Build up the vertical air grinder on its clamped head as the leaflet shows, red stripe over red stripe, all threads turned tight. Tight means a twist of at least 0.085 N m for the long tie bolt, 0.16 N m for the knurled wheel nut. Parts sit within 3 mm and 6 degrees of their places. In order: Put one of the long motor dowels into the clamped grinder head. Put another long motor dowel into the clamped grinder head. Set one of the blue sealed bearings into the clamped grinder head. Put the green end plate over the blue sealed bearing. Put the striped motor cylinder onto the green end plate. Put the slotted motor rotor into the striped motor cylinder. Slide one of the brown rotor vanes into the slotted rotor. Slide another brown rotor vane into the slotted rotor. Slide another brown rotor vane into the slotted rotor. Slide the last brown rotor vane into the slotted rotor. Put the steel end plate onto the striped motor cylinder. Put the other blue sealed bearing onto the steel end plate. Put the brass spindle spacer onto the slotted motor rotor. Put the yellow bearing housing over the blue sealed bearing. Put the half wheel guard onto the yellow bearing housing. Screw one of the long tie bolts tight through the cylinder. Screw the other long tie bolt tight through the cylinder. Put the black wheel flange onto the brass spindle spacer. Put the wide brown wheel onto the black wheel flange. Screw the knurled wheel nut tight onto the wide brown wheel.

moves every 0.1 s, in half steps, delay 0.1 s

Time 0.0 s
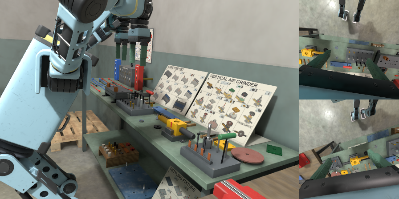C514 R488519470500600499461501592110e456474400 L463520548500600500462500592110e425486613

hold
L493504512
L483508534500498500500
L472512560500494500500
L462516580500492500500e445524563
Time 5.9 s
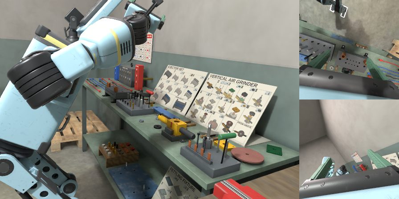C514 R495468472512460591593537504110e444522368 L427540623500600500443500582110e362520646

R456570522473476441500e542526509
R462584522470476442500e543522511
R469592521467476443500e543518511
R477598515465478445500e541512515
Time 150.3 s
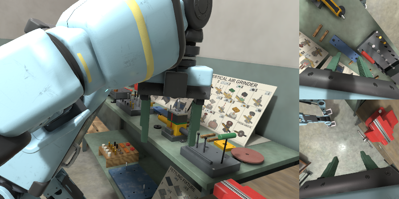C514 R509539340500600501600500496068e459519294 L520555564499600499415500553050e453532584

Re499500502 L476500602502500501500e468502501
L476504602
L477514604
L479530599
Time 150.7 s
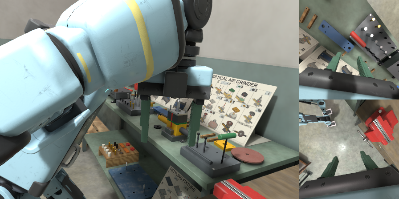C514 R509539340500600501600500496068e459519294 L515556586499600499415500553050e445534584

L482550589
L485570575
L487584559
L490590545
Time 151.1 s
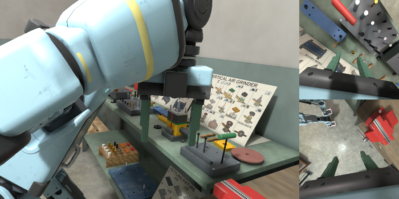C514 R509539340500600501600500496068e459519294 L511566606499600499415500553050e441534584

L495588532e487508500
L496572522e493508502
L497550514e496504501
L497528508e497500501
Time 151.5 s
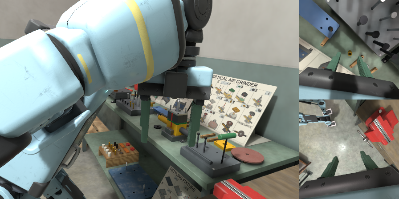C514 R509539340500600501600501496068e459520294 L509585613499600500415499553050e439536583

L499512504e500502500
hold
hold
hold
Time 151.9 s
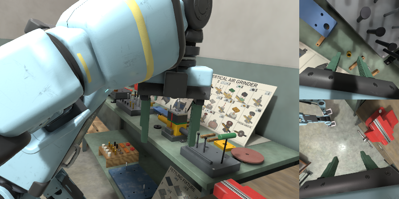C514 R509539340500600501600500496068e459519294 L509588615499600500415500553050e438536583

hold
L501518504500500500491
L504534508500498500488
L504540508
L501540504
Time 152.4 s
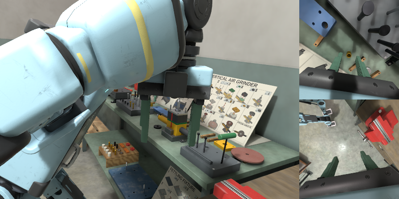C514 R509539340500600501600500496068e459519294 L509592615499600500415499552038e439536584

L499534502
L500528500
L500520500
L500514500
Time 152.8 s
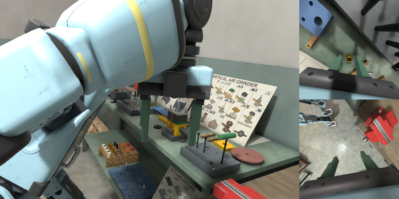C514 R509539340500600501600500496068e459519294 L510599616499600500415499552038e440536584

hold
hold
hold
L500498500
L500494500500500500462
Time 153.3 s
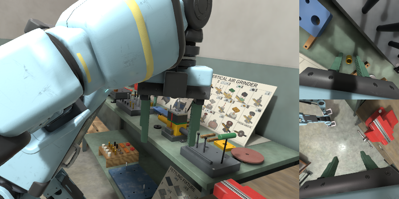C514 R509539340500600501600500496068e459519294 L509601616500600500415500552038e440536584

hold
hold
hold
hold
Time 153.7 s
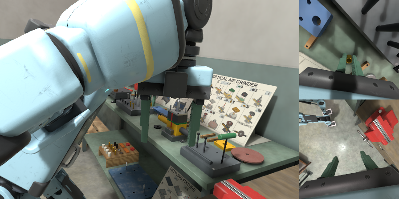C514 R509539340500600501600500496068e459519294 L510600616500600500415500552017e440536584

hold
L502476494
L502452488
L504440484
L504438484e495502502
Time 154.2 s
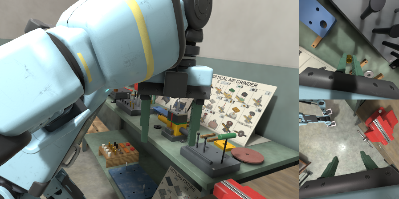C514 R509539340500600501600500496068e459519294 L510593614500600500415500552017e439535584

L504436482e497504501
L505436481e502502501
L504436482
L504436482
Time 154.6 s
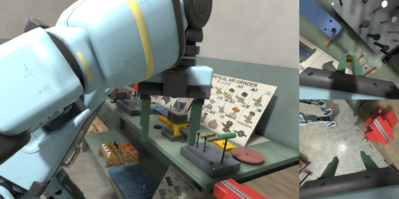C514 R509539340500600500600500496068e459519294 L511579611500600500415500552017e439536584

L503436480
L504436476
L508436471
L510438467
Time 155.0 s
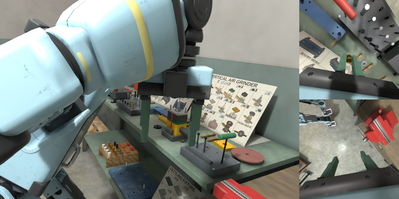C514 R509539340500600500600500496068e459519294 L512565606500600500415500552017e441534584

L508452467
L505466468
L507472470500500500500
Re499500502 L507474470e504482499
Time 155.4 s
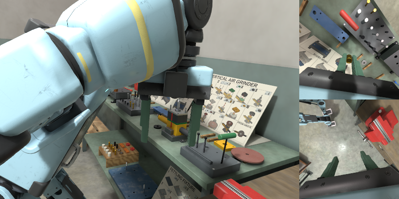C514 R509539340500600500600500496068e459519294 L513555599500600500415500552017e444533584

L509474458e501472496
L512474443e503472497
L516474427e510478497
L519484413e518490498
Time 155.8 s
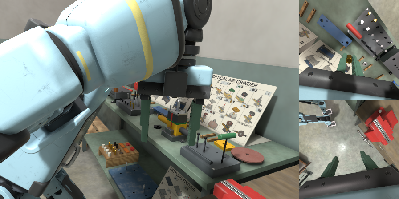C514 R509539340500600500600500496068e459519294 L515550589500600500415500552017e445529584

L521494408500502500500e527496497
L515498429e522498497
L509498457e513500498
L506498472e511500498
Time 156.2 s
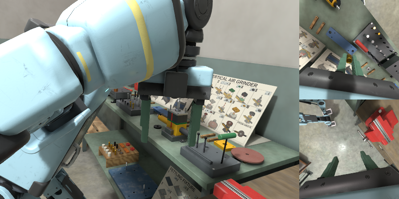C514 R510540340499600501600501496068e459519294 L519549572500600500415499553017e450527583

L505500474e511502498
L507500475e510500497
Re497498501 L507500475e509496499
L504500476e499476497
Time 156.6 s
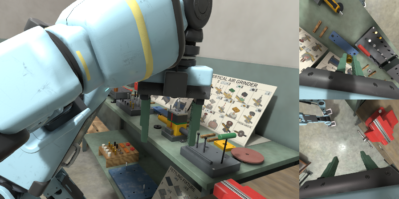C514 R509539340500600500600500496068e458519294 L520548566500600500415500553017e452527583

L506502472e491452495
L512498451e488416487
L516500427e499402478
L520500409
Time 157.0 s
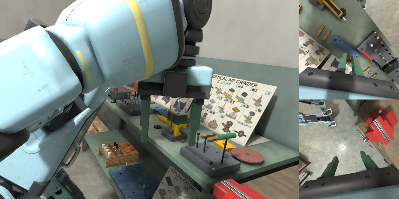C514 R509539340500600500600500496068e458519294 L522549558500600500415500553017e451517582

L522500399498502499500
L522502393
L523502391
L521502391
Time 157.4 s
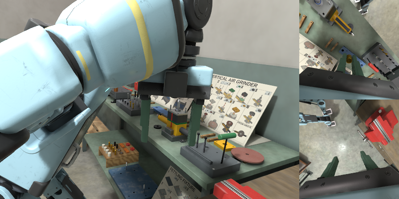C514 R509539340500600500600500496068e458519294 L527549536500600501415499553017e458497574

L521500391
L522500393
L524500394
L523500396498502499500e565470439
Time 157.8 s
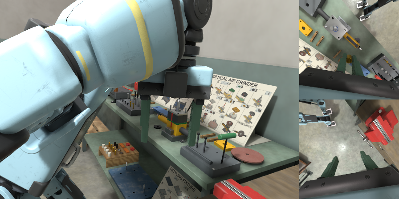C514 R509539340500600500600500496068e458519294 L531549512500600500415500553017e471482561

L522502404e570498455
L518506421e566518471
L512516451e551526489
L506520477e532524499
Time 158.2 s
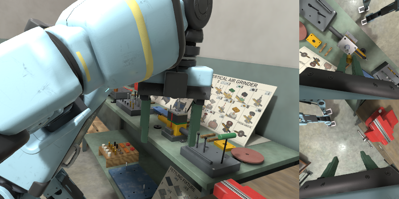C514 R509540340500600500600500496068e458519294 L535550493500600500416500554017e485480551

L503512492e512512502
Le502504501
hold
hold
L501508503
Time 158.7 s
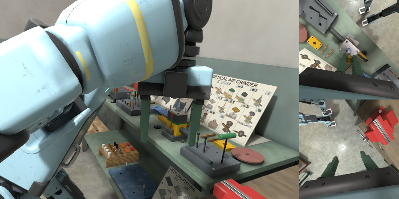C514 R509539340500600501600500496068e458519294 L536552491500600500416500554017e489483551

L501514503502500501500
L499512502
hold
hold
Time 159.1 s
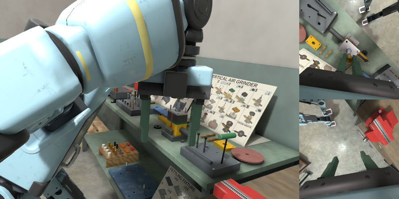C514 R509539340500600501600500496068e458519294 L536554491500600501416499554017e490484550

hold
L500500500
L500504500
L500506500
L500508500
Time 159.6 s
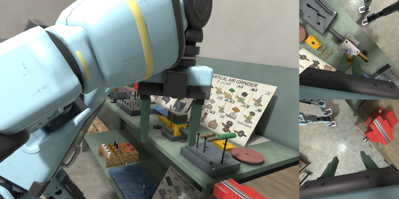C514 R509539340500600501600500496068e458519294 L536555491500600501416499554017e490484550

L500506500
hold
hold
L500520500
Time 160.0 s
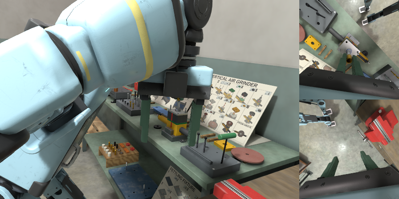C514 R509539340500600501600500496068e458519294 L536556491500600501416499554017e490484550

L500540500
L498544499
L500540500e516524508
L498528499e515528512
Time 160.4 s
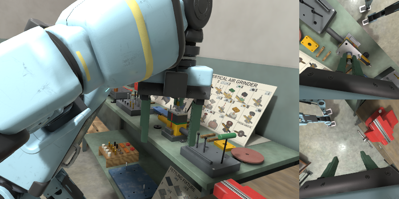C514 R509539340500600501600500496068e458519294 L536563491500600501416500554017e492486550

L499520502e509520510
Le504510506
hold
L498502499
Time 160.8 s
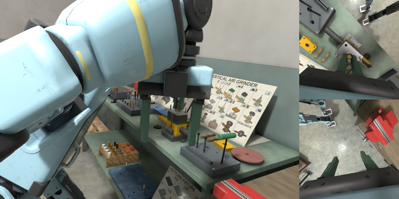C514 R509539340500600501600500496068e458519294 L536567492500600501416500554017e495490552

hold
L500500500
hold
hold
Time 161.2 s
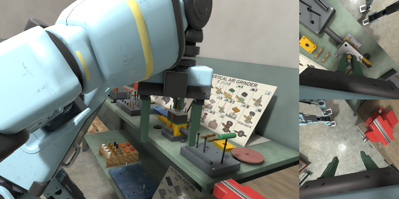C514 R509539340500600501600500496068e458519294 L536567492500600501416499554017e495490552

hold
L500500500500500500511
hold
hold
hold
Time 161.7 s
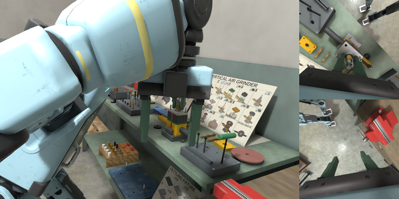C514 R509539340500600501600500496068e458519294 L536567492500600501416499554028e495490552

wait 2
L500474500
L500444500
L500422500
L500418500
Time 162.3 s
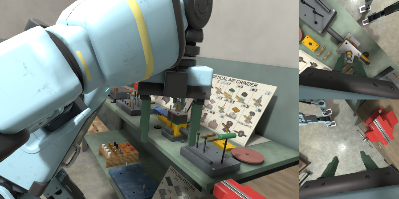C514 R509539340500600501600500496068e458519294 L536559492500600500416500554028e493488552

L500432500
L501454498
L500478500
hold
